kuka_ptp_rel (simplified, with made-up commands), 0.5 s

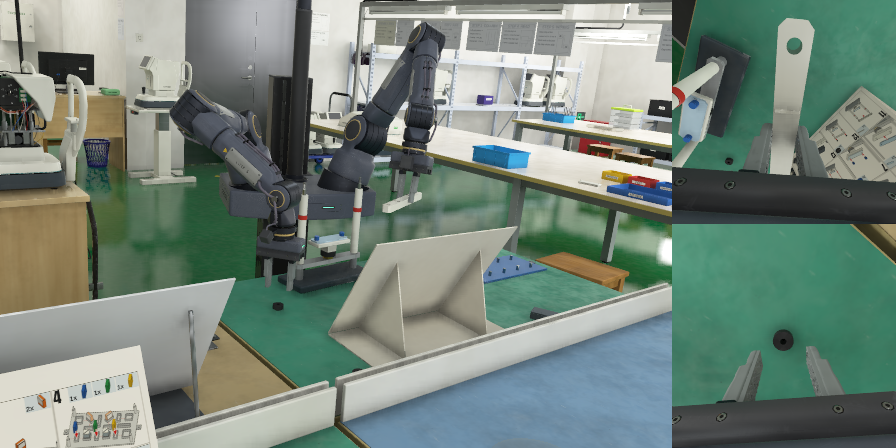R joints 23 67 36 88 -73 57 -98, 519 -158 820, 0 0 -100, -53 -85 0, 46. L joints 21 14 22 122 -27 38 -27, 391 215 1010, 15 -14 -98, 71 70 1, 23. Torso joints 583. Base. Camera 1974 -493 1389, -92 30 -26, 29 95 7

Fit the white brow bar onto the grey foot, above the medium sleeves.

R: PTP_REL {A1 -0.02, A2 0.03, A3 0.00, A4 -0.06, A5 0.01, A6 0.02, A7 -0.03}
L: PTP_REL {A1 -12.35, A2 -3.33, A3 9.28, A4 1.22, A5 3.89, A6 8.46, A7 3.97}
L: GRIP(0.0)
